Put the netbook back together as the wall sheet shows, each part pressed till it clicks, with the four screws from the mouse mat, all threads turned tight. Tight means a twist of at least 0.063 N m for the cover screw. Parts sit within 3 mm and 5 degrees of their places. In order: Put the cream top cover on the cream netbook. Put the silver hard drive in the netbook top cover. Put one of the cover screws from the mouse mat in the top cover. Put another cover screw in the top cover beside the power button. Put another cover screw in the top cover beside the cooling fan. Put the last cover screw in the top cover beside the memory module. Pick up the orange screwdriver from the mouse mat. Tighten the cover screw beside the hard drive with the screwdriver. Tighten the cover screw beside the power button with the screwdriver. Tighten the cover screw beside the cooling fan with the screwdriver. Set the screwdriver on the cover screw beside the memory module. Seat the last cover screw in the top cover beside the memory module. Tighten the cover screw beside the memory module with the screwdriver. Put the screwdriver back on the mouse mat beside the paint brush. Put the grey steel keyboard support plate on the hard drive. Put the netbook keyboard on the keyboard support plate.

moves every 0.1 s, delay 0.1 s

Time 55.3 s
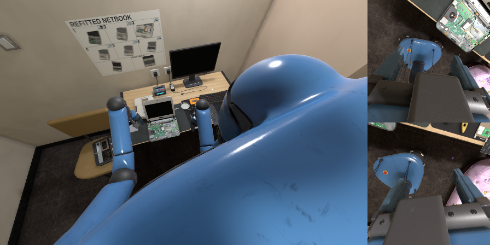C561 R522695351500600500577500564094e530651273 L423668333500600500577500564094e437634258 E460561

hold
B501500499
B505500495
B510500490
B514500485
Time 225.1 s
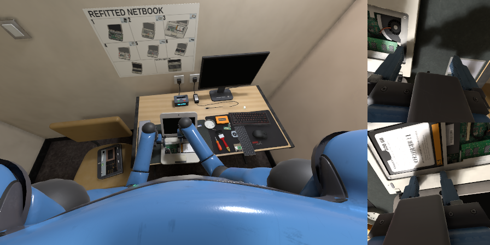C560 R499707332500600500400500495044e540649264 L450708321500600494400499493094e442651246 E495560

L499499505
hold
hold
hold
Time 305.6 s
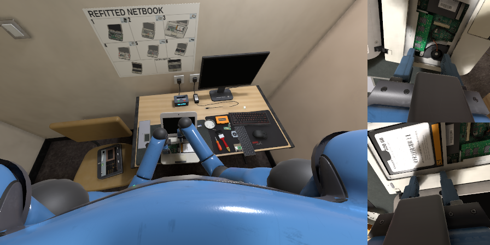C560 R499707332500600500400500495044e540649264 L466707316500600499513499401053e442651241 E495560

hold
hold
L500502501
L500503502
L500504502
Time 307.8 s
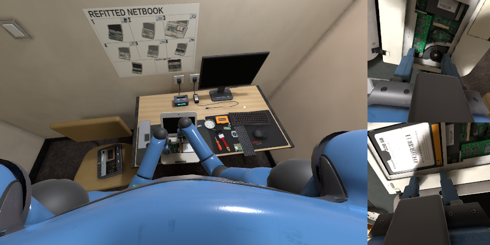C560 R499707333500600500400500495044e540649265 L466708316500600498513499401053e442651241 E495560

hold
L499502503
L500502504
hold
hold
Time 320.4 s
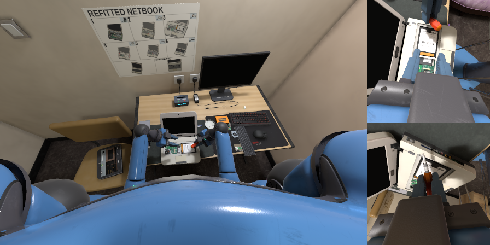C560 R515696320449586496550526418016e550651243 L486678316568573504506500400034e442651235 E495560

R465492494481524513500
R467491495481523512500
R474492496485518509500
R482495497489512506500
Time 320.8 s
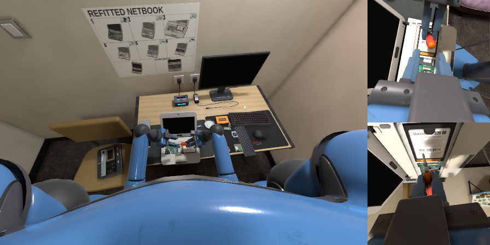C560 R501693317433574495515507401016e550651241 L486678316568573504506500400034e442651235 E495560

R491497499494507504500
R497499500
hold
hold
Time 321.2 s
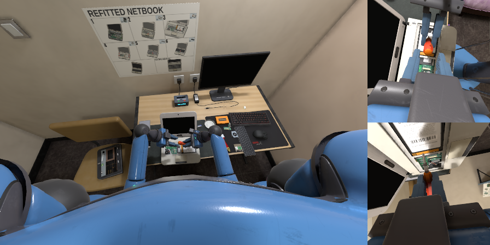C560 R497692317429570495506500400016e550651241 L486678316568573504506500400034e442651235 E495560

L503503500
L508507500
L512512500
L514515501
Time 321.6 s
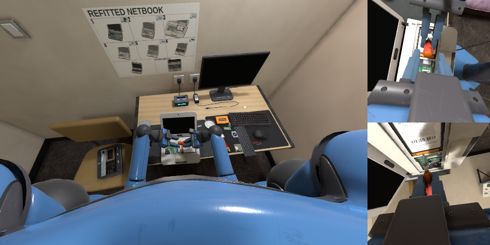C560 R497692317429570495506500400016e550651241 L489680316568573504506500400034e442651235 E495560

L513514501
L511511501
L507507501
L504504500
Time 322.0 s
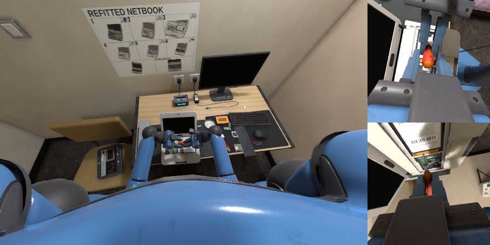C560 R497692317429570495506500400016e550651240 L494686317568573504506500400034e441651236 E495560

hold
hold
L500500500
hold
L500500500500500500466
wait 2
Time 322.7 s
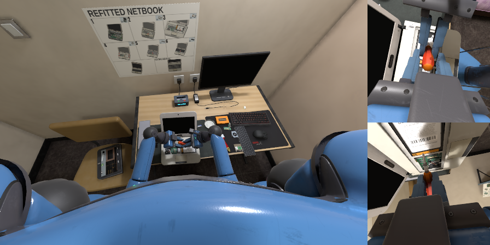C560 R497692317429570495506500400016e550651240 L495687317568573504506500400034e441651236 E495560

hold
hold
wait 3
R500500500500500500517
hold
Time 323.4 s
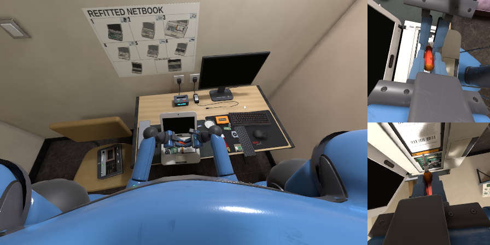C560 R497692317429570495507500400016e550651240 L495687317568573504506500400019e441651236 E495560

hold
hold
hold
hold
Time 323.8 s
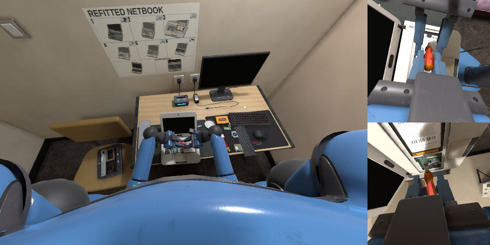C560 R497692317429570495507500400033e550651241 L495687317568573504506500400019e441651236 E495560

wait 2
R506494500 L499500500
R512488501 L498501500
R519486501502498499500 L496502500
R526486502505495497500 L496502499
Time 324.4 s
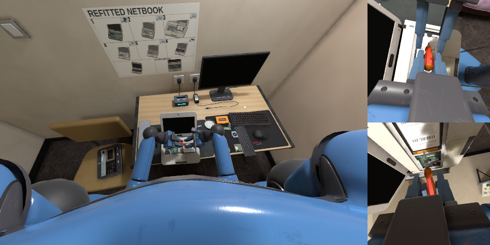C560 R501689317429570495507500400033e550651240 L494687317568573504506500400019e441651236 E495560

R535493502511489493500 L496502499499499501500
R543501502517483489500 L497503500496496501500
R548505502519479486500 L502501500487487503500
R550507501518478485500 L507500499478477505500
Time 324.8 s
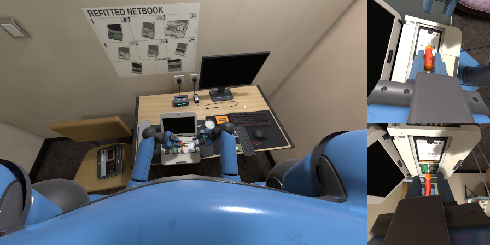C560 R517687318439579497527518405033e549651240 L493689317567575504512494401019e441651235 E495560

R552507501517477485500 L510499498474472506500
R553506502515476484500 L510498498473471506500
R554505502513475483500 L510497499474470507500
R555505502511475483500 L509498499475468507500
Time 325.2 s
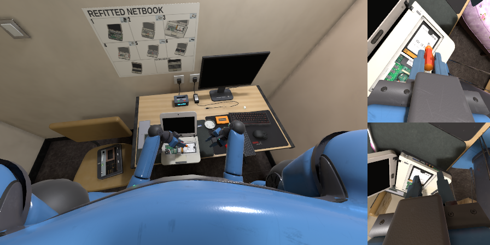C560 R540689318459591500562528427033e548651241 L497688316558581500552462424019e442651239 E495560

R555504503509474483500 L509498498477467507500
R555503503507473483500 L510498497478467508500
R556502502504473483500 L510498498479466509500
R554502502502474483500 L510498497480466509500
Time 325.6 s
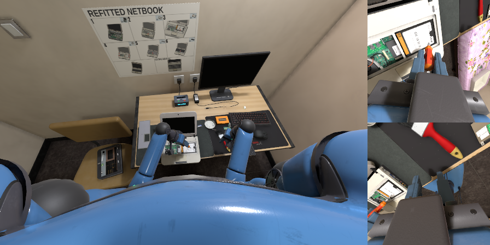C560 R564691319482598501590517461033e548651245 L501687315548587497584452475019e443651243 E495560

R543501502501478486500 L511498497482466509500
R529500502501485490500 L511498496483465509500
R515500501500492495500 L511498496485464509500
L511498496486463509500
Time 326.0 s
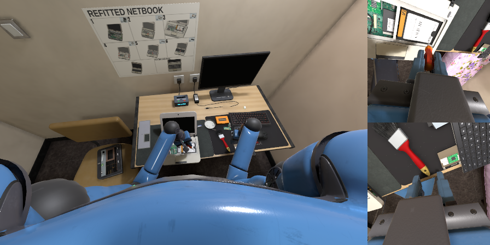C560 R580691320499600500599501488033e550651248 L506687313537593496588466534019e446651247 E495560

L511498496487462509500
L510498496489462509500
L510498496490462509500
L510498496491461509500
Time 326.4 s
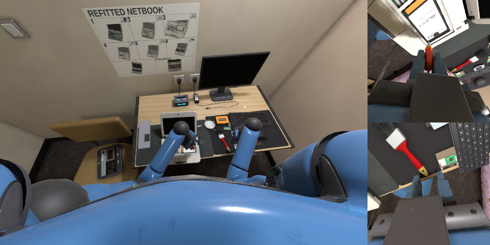C560 R581691320499600499599501489033e550651249 L511686312526597497557488581019e450650251 E495560

L510499496492461509500
L510499496494462509500
L511498496496462509500
L512499496497462510500
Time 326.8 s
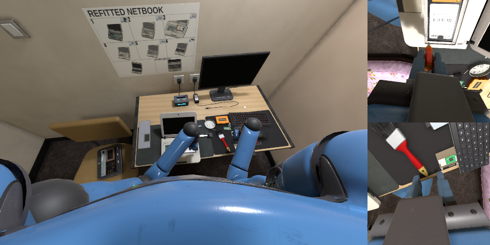C560 R581691320499600499599501489033e550651249 L515686310513599498502502600019e455649254 E495560

L512500496499465510500
L510501495500469509500
L506504497500481505500
L502506499500493501500
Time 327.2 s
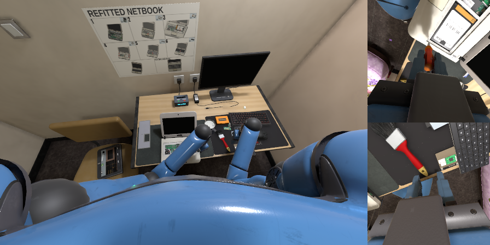C560 R581691320499600499599501489033e550651249 L520686308500600500454500589019e461647257 E495560

L500505499
hold
L500500500500500500500
hold
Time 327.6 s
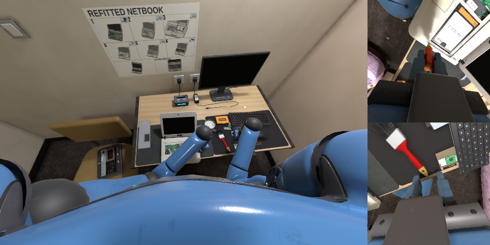C560 R581691320499600499599501489033e550651249 L520688308500600500452500588019e462647257 E495560

L500500500
L499501499
L499502499
hold
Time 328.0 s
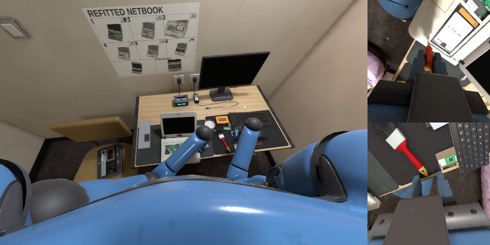C560 R581691320499600499599501489033e550651249 L520688308500600500451500587019e461647257 E495560

L500501500
L500502500
L500503500
hold
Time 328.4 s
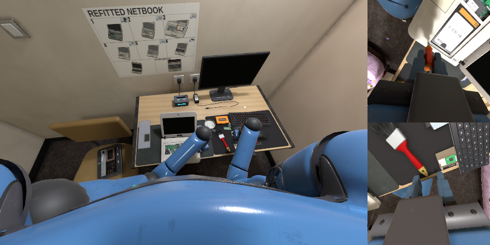C560 R581691320499600499599501489033e550651249 L520689308500600500452500587019e461647257 E495560

hold
L500500499
L499498499
hold
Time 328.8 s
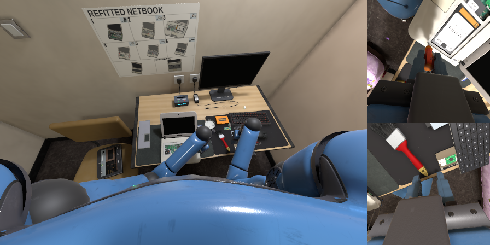C560 R581691320499600499599501489033e550651249 L520689308500600500452500587019e461647257 E495560

hold
L500502500
L500503500
hold
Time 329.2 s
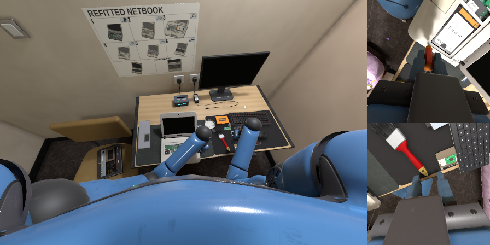C560 R581691320499600499599501489033e550651249 L520689308500600500452500587019e461647257 E495560

hold
L500503500
L500504500500504501500
L500504500500523500500
L499505500500544500500
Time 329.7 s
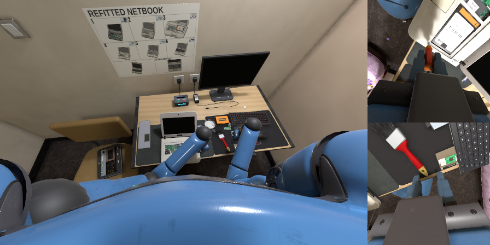C560 R581691320499600500599501489033e550651249 L520689308500600500454500589019e461647257 E495560

L499504500500553500500
L499504500500555500500
L499504500500555500500
L499504500500555500500
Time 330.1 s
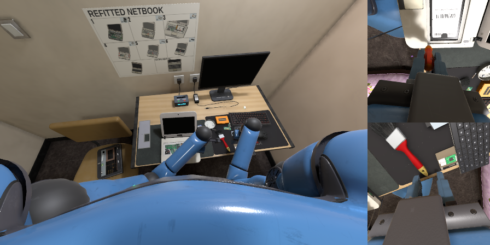C560 R581691320499600499599501489033e550651249 L520689308500600500525500597019e461647257 E495560

L500504500500556500500
L500504500500556501500
L500504500500555501500
L499504500499555500500
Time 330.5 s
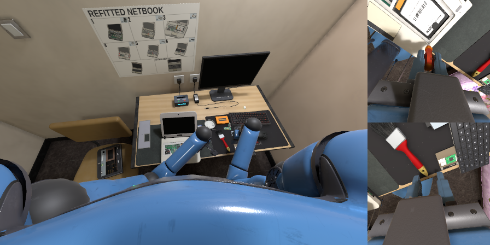C560 R581691320499600500599501489033e550651249 L520689308500600500589500546019e461647257 E495560

L499504500499556500500
L499504500500555500500
L499504500500555500500
L499504500500555500500
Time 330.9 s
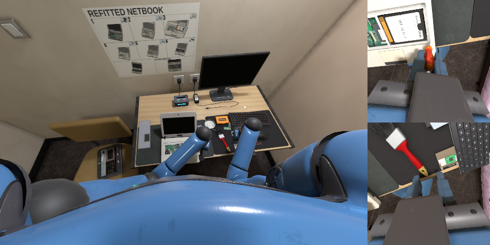C560 R581691320499600499599501489033e550651249 L520689308500600500594500465019e461647257 E495560

L499504500500556500500
L499504500500556501500
L500504500500555501500
L499504500500555500500
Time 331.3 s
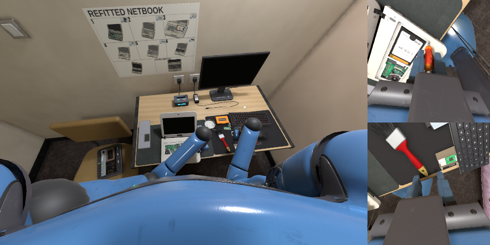C560 R581691320499600500599501489033e550651249 L520689308500600500537500407019e461647257 E495560

L499504500500556500500
L499504500500556500500
L499504500500555500500
L499504500500555500500
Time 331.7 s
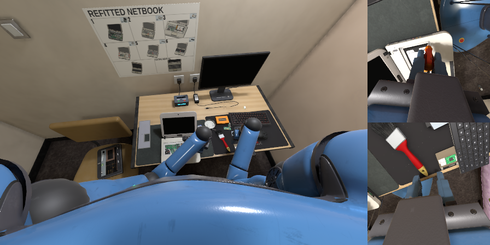C560 R581691320499600500599501489033e550651249 L520689308500600500456500410019e461647257 E495560

L499504500500555500500
L500504500500556500500
L500504500500556500500
L499504500500555500500
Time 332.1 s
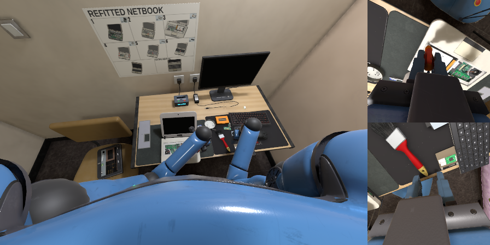C560 R581691320499600500599501489033e550651249 L520689308500600500404500473019e461647257 E495560

L499504500500555500500
L499503500500552500500
L499498500500532500500
L500494500500508500500
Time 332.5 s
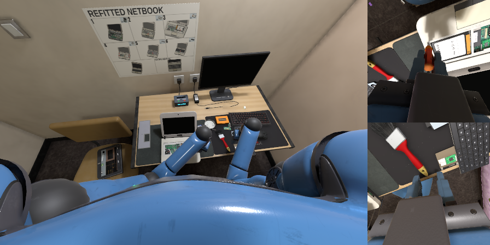C560 R581691320499600499599501489033e550651249 L520689308500600500414500551019e461647257 E495560

L500494500500479500500
L500497500500456500500
L500499499500447500500
L500499500501446501500
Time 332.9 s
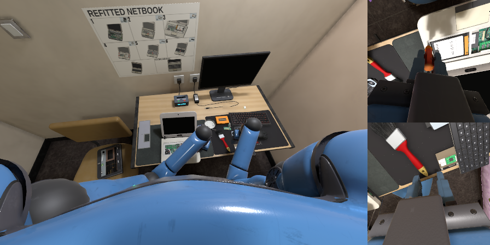C560 R581691320499600499599501489033e550651249 L520688308500600500404500528019e461647257 E495560

L500500500500446501500
L500500500500446500500
L500500500500445500500
L500500500500445500500
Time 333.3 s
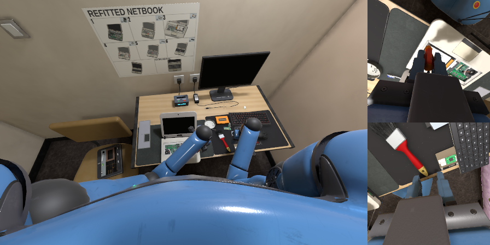C560 R581691320499600499599501489033e550651249 L520688308500600500414499449019e461647257 E495560

L500500500501446500500
L500500500501446500500
L500499499500446500500
L500499500500445500500
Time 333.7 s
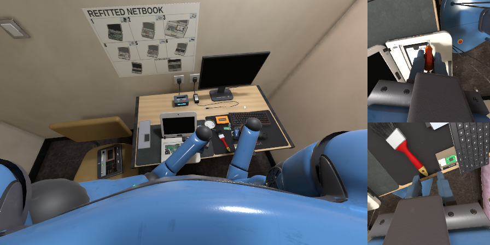C560 R581691320499600499599501489033e550651249 L520688308500600500481500402019e461647256 E495560

L500500500500445500500
L500500500500445500500
L500500500500446500500
L500500500500446500500
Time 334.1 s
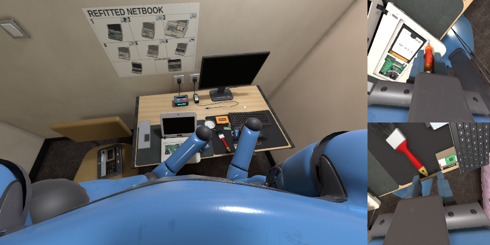C560 R581691320499600499599501489033e550651249 L520688308500600500560500420019e461647257 E495560

L500500500500445500500
L500500500500445500500
L500500500500446500500
L500500500500445500500
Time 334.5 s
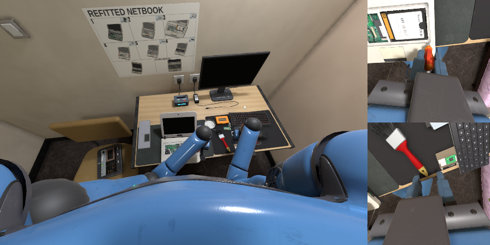C560 R581691320499600499599501489033e550651249 L520688308500600500600500491019e461647257 E495560

L500499500501445500500
L500499499501446500500
L500500499500446500500
L500500500500445500500
